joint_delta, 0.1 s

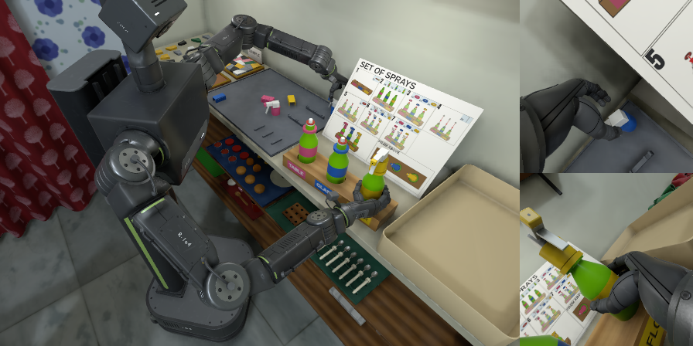R joints 49 28 -71 85 116 12 28, 615 41 925, 19 98 0, 98 -19 0, 51, tips 13 8 104, 18 71 105, 4 71 105, -11 71 102, -23 71 92. L joints 114 82 -128 95 59 -55 63, 511 527 906, 0 -1 -100, -80 -60 0, 47, tips 13 -9 105, 20 -69 105, 6 -69 105, -8 -34 56, -18 -33 50. Torso joints 681. Base. Camera 449 -578 1569, -17 68 -71, 98 20 -4

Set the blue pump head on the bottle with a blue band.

R506502493504512505496485t502535491i499482498m500491499r500496500l500498500 L447498526496479518521492t500497500i500505500m500505500r500500499l500500499 T498 B500500500
